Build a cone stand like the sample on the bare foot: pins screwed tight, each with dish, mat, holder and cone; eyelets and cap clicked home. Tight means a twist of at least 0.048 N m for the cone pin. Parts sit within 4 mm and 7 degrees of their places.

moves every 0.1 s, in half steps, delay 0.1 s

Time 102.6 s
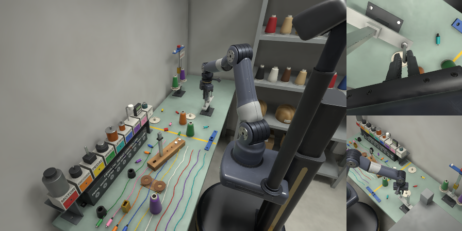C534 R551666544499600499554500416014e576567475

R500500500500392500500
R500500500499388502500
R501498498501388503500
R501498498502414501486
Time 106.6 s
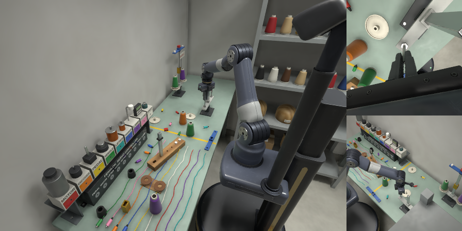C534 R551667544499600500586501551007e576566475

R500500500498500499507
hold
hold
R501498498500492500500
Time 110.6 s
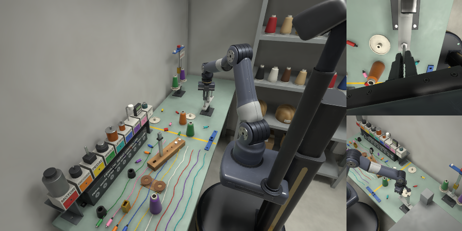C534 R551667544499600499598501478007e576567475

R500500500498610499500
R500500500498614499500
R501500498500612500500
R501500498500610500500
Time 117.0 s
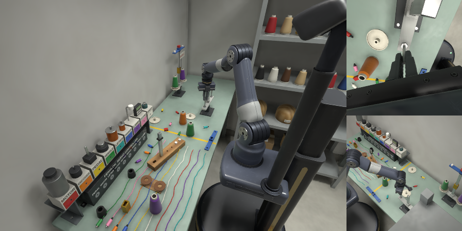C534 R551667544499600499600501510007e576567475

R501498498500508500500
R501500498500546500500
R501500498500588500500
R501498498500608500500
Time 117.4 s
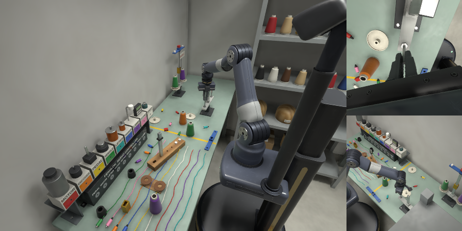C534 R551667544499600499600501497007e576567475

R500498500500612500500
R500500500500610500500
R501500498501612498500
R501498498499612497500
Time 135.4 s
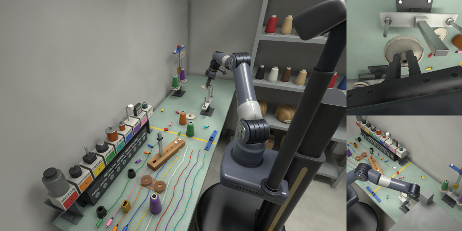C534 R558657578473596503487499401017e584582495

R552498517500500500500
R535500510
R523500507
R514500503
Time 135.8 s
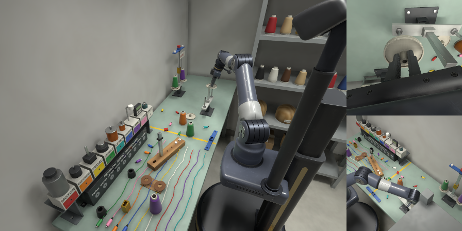C534 R568657582473596503487499401017e588585497

R506504500
R503508499
R501510498
R501510498
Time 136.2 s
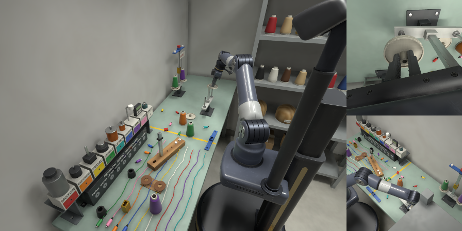C534 R569658582473596503487499401017e589586498

R499508497
hold
hold
hold
R499516497
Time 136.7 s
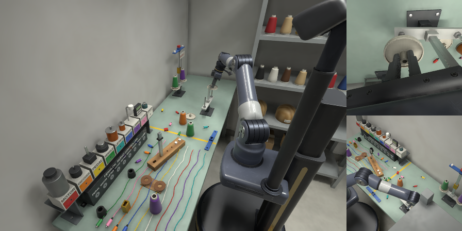C534 R569660582473596503487499401017e589586498

R498536499
R497554501
R496560500
R496556500
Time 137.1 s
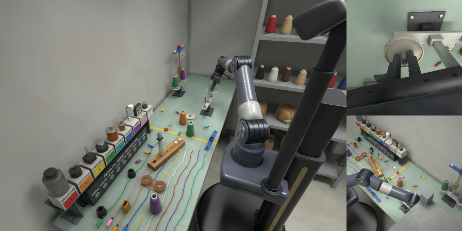C534 R569669583473596503487499401017e588588500

R497542501
R498528499
R498516499
R498506499
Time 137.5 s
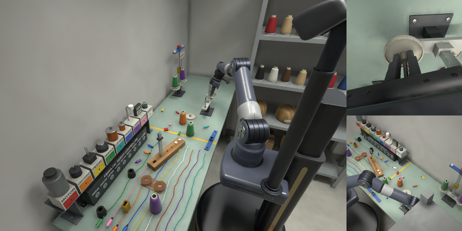C534 R568678583473596503487499401017e588592502

hold
R501498498
hold
R501498498500500500514
hold
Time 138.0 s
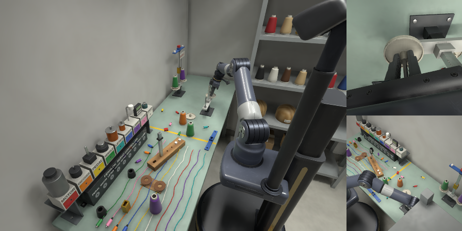C534 R568678583473596503487499401017e588592502

hold
hold
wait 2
R501478498
R496456498
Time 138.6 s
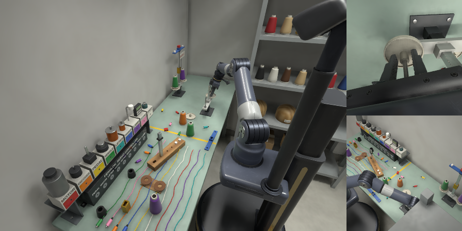C534 R568678583473596503487499401031e588591502

R481434499501502498500
R462426497499502497500
R434434492498506495500
R412456483497508490503
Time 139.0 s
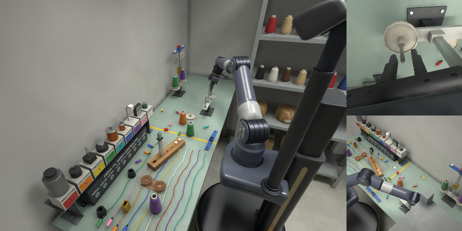C534 R562664583475597503485499401031e584588499

R401482468496510490500
R403504456496510490500
R417526444497510490500
R429544436497510490500
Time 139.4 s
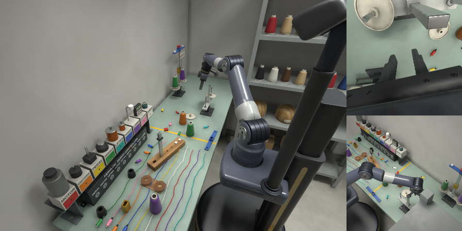C534 R544661577482598501479498402034e575586496

R442556431497512490500
R452564428497512490500
R465570427497510490500
R475574429497510490500
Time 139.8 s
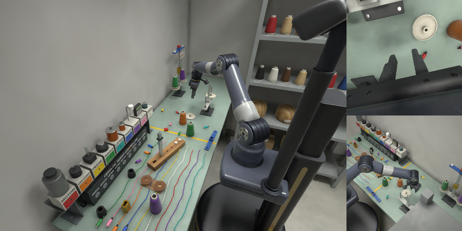C534 R529675561491600501469498405034e564582489

R482576432497510490500
R489572443499508491500
R495556464500506494500
R500538478500504496500
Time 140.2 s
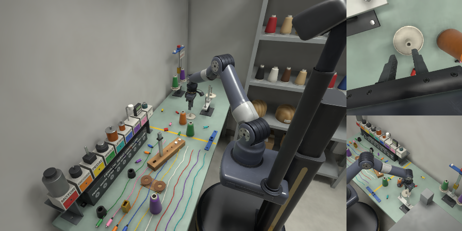C534 R526692547498600500462499407034e559583488

R504518491
hold
R500498500
hold
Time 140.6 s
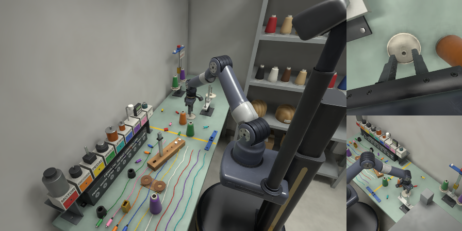C534 R526695546500600500461500408034e558584488

R500500500
R500516500
R500534500
R501536498
R501528498
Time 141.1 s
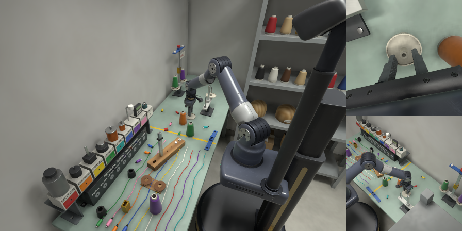C534 R526699546500600500461500408034e557586490

hold
R503504499
hold
R501498498500500500466
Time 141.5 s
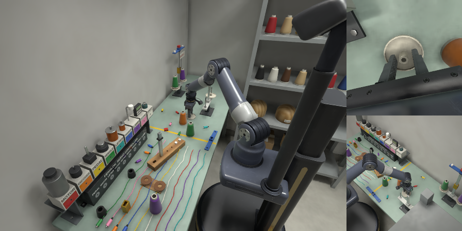C534 R526703546500600500461500408034e557588491

R500498500
hold
hold
hold
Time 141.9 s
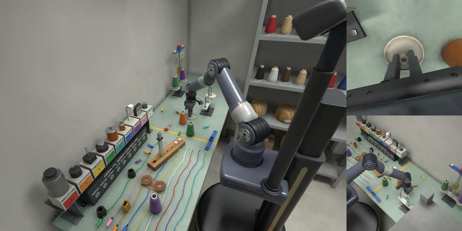C534 R526703546500600500461500408018e557588491

hold
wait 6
R503480499
R503458499
R504430500
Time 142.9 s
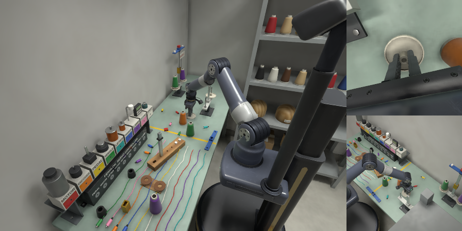C534 R526700546500600500461500408017e557588490

R507414499
R514402497
R521402496
R531400493
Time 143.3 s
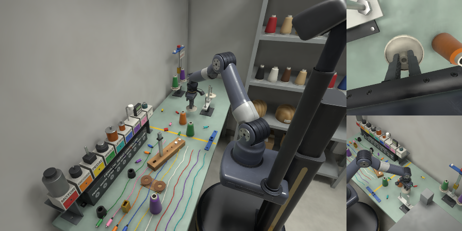C534 R528682546499600500461500408017e561579484

R538406492
R542418491
R544430492
R535452493
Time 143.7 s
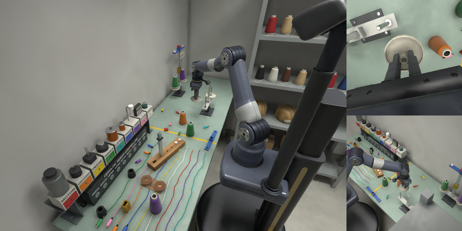C534 R536663544499600500461500408017e569569476

R524468495
R512484496
hold
hold
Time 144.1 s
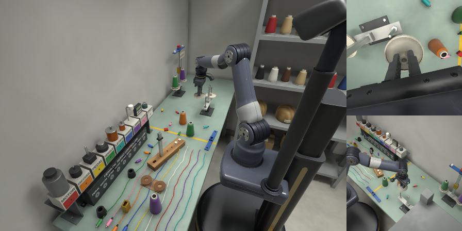C534 R541657543499600500461499408017e572566472

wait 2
R526498500
R550498499
R552498500
R539500499
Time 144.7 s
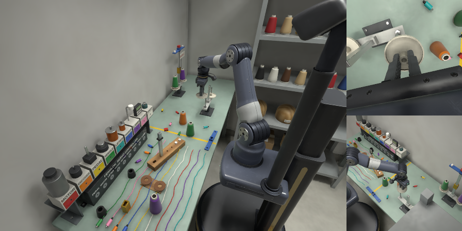C534 R547657544499600500461500408017e576564471

R526502500
R515502500
R507506499
R503508499
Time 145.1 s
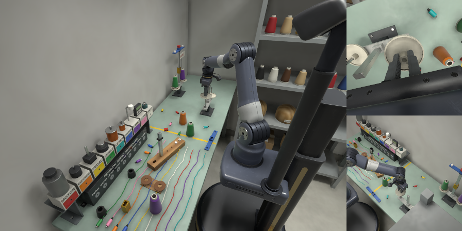C534 R552657544499600500461499408017e577564471

R501510498
R501512498
hold
hold
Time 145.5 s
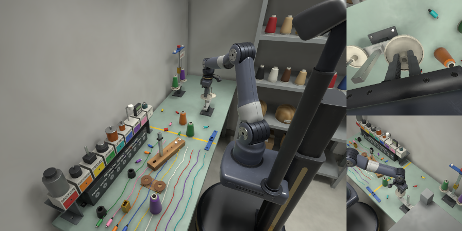C534 R552660544499600500461500408017e577564472

hold
R500518500
R500538500
R500556500
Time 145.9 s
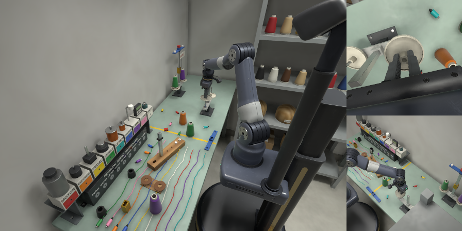C534 R552663544499600500461500408017e577565472

R500562500
R501558498
R501542498
R501528498
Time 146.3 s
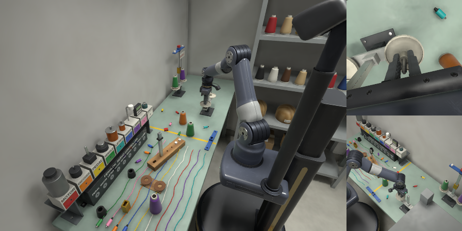C534 R552676544499600500461500408017e575569478

R500516500
R500506500
hold
R501500498
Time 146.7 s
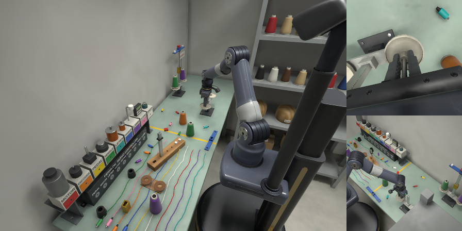C534 R552679544499600500461500408017e574570479

hold
R501500498500500500514
hold
hold
R500498500
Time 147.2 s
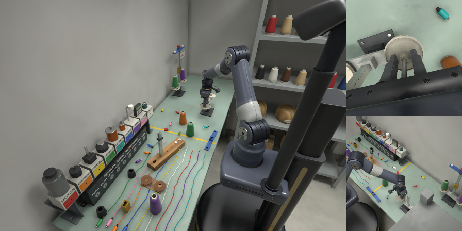C534 R552679544499600500461500408031e574570479

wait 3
R501480498
R501456498
R500430496
R498410488
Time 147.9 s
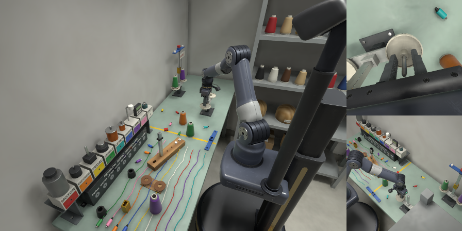C534 R552674544499600500461500408031e575569478

R495400474
R490400461
R484412444
R478422428
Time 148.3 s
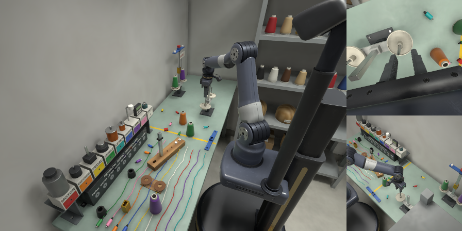C534 R550651537499600500461500408031e578559462

R473438418
R468452409
R463470405
R458478401498500499539
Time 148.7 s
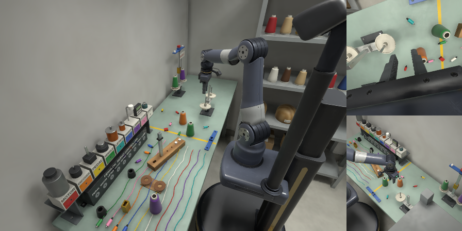C534 R545640522499600500461500408031e581555450

R458488403
R456496402
R453502403499500502500
R451506404
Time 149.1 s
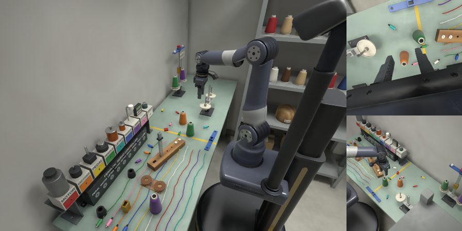C534 R536637500500600500461500408051e584552437

R450512406
R447516407
R445520408
R443522407
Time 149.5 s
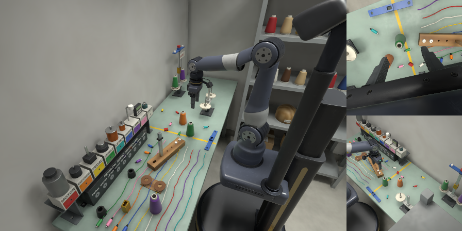C534 R525639479500600500461500408070e587551430

R442526409
R441528411
R438532414
R437534416
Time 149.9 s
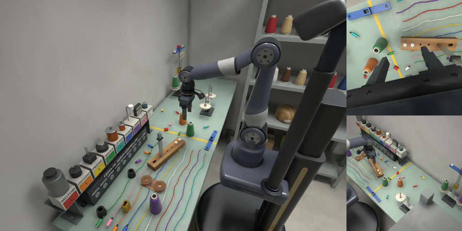C534 R513644459500600500461500408070e584551430

R438536419
R437536420
R437540422
R435542426
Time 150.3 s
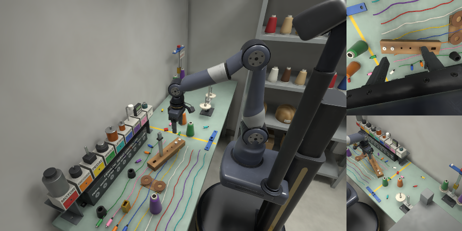C534 R500652441500600500461500408070e573553430

R433546425
R433550427
R435552432
R435556432
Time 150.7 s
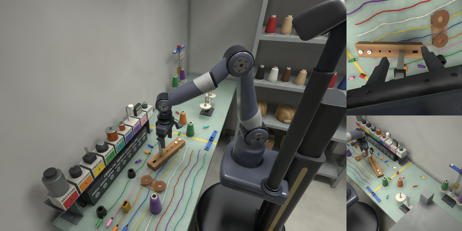C534 R486662425501600500461500408070e557558426

R438558436
R438562440
R440572445
R445576454
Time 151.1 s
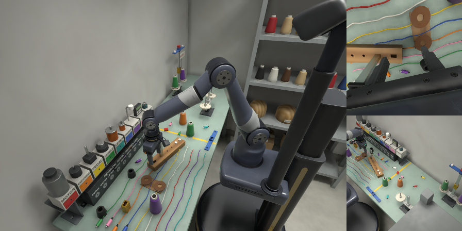C534 R470677409501600500461500408070e536571418

R456578465
R469578475
R484560487
R495542496
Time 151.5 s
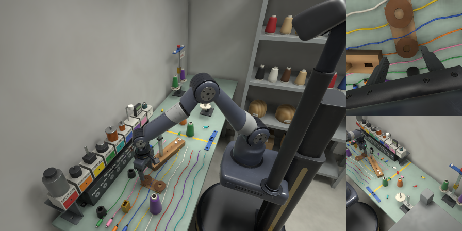C534 R462691402501600500461500408070e527580414

R500518500
hold
R501498503
hold
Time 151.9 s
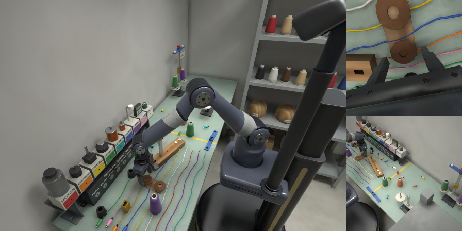C534 R461697401500600499461500408070e524583413

hold
R502498501
hold
R504498502
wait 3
R501514503
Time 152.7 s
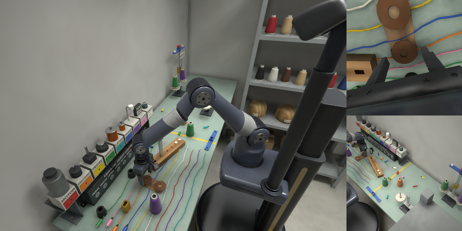C534 R461697401500600499461500408070e524583414

R501528503500500500480
R501522503
hold
hold
